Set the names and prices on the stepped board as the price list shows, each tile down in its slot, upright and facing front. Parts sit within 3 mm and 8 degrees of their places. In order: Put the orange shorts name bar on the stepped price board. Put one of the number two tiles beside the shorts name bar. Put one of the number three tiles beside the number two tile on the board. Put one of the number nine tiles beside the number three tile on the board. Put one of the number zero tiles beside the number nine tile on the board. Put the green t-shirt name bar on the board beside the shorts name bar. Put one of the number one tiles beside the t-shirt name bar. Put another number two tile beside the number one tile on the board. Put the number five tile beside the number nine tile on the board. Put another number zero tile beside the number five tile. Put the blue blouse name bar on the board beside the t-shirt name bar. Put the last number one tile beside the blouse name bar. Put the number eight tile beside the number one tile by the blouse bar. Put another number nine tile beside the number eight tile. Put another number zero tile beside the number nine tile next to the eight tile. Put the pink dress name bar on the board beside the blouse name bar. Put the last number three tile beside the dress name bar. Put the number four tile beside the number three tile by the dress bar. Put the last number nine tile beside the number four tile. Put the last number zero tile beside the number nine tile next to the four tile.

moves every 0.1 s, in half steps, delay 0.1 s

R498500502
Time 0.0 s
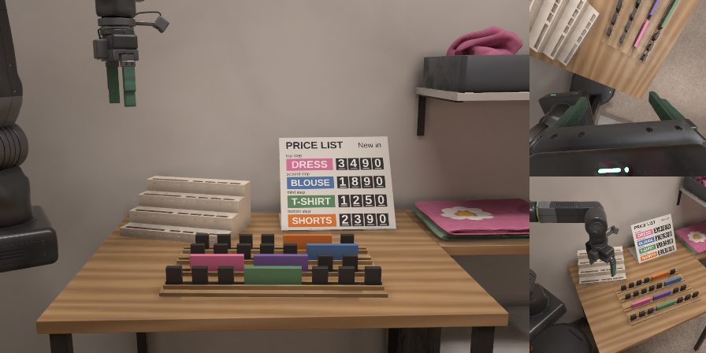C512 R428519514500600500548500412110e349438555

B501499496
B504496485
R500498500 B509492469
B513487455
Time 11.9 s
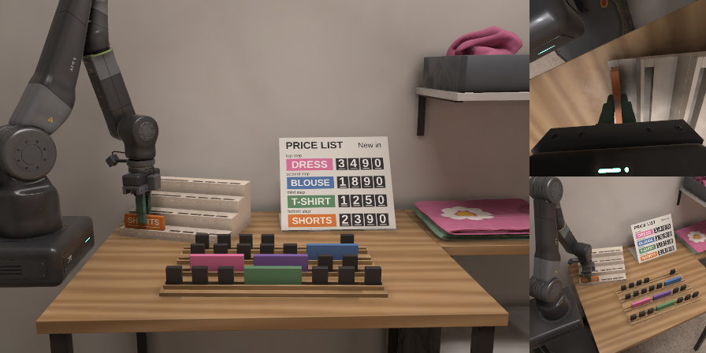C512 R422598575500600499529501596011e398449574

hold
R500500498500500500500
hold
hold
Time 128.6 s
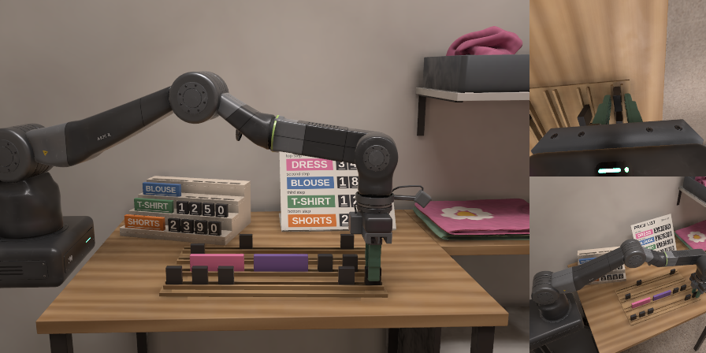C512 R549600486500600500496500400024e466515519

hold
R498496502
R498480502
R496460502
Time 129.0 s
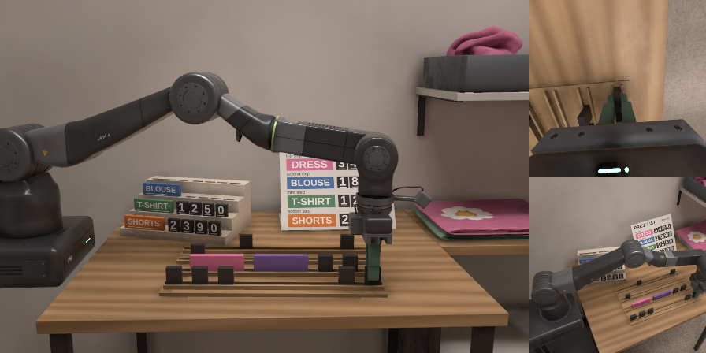C512 R549600486500600501496500400011e466516519

R489438511500490500500
R478426524500480500500
R459424543500466500500
R443434559500454500500
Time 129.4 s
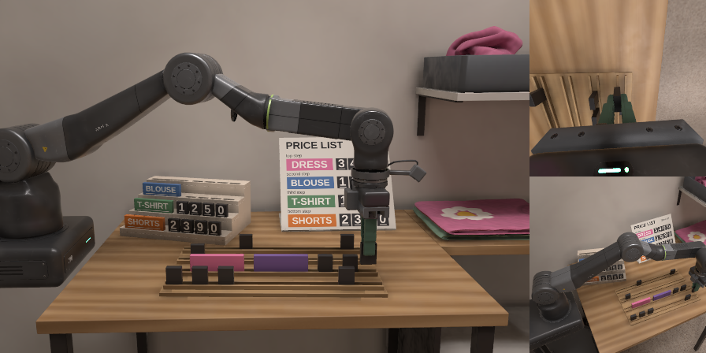C512 R546587490500600501507501400011e463506521

R433448568500444500500
R432458572500440500500
R430466574500438500500
R428470576498438500500
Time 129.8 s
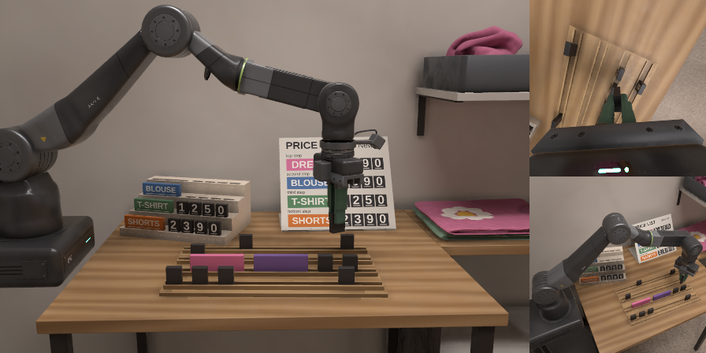C512 R532576504501600501547500412011e452483529

R428474578500438502500
R426478578500438502500
R426482576500438500500
R426484576500438500500
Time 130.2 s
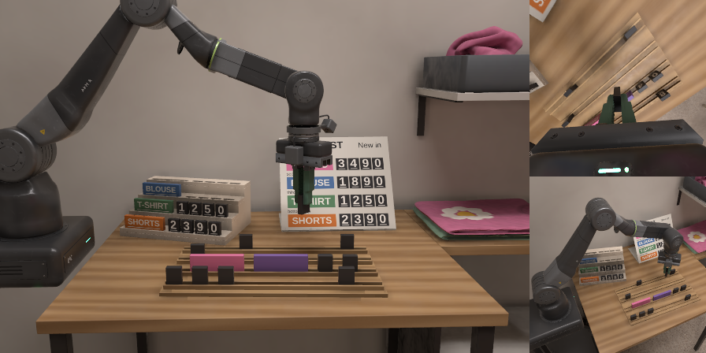C512 R517571521500600500582500443011e439468537

R426486576500438502500
R428490578500438502500
R426492578500440500500
R426492578502440500500
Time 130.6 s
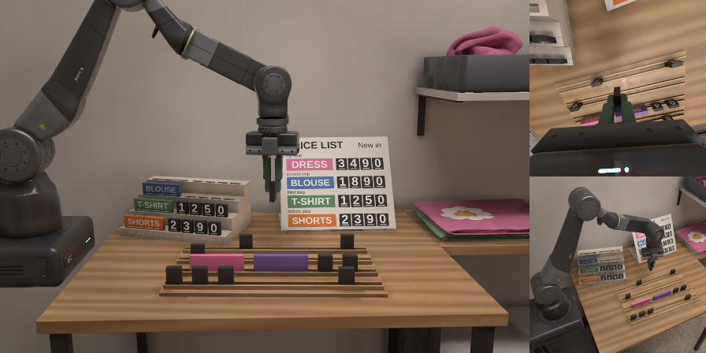C512 R501569538500600500599500486011e427458545

R426492576502438500500
R426496576500438500500
R426498578500438500500
R426500578500438500500
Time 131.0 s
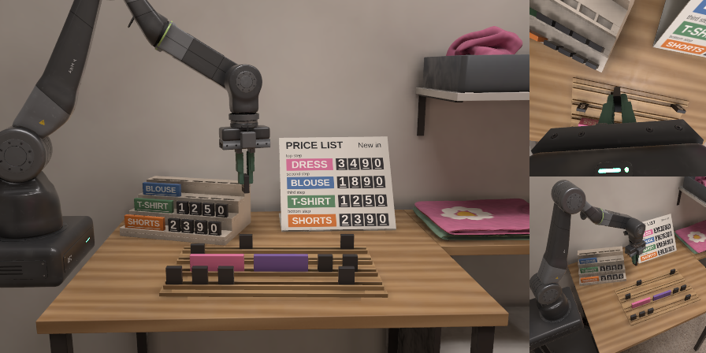C512 R485568555500600500595500532011e415451552

R426502576500438502500
R426504576502438502500
R426506576502438500500
R426510576502440500500
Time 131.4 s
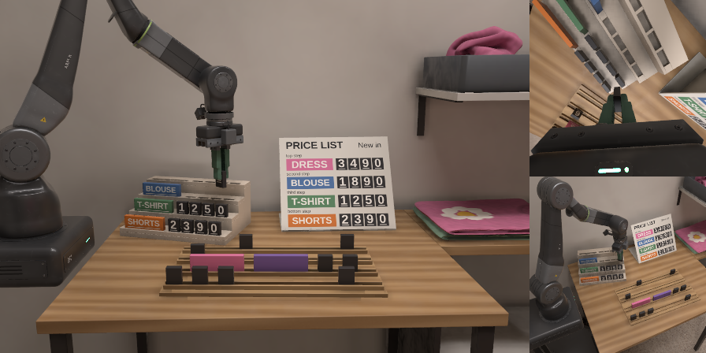C512 R470569572500600500570500572011e405447557

R426514576500444500500
R430520572500452500500
R443526559502464500500
R457528544502476502500
